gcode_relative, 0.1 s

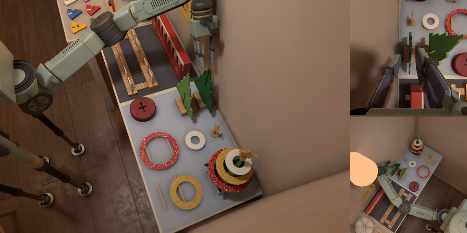R 854 -99 224, 2 -50 -87, -100 -3 0, 30. Base. Camera 533 -574 859, 19 41 -89, 94 -34 4

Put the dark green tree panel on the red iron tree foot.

G91 G1 X-1.0 Y-5.6 Z-9.0
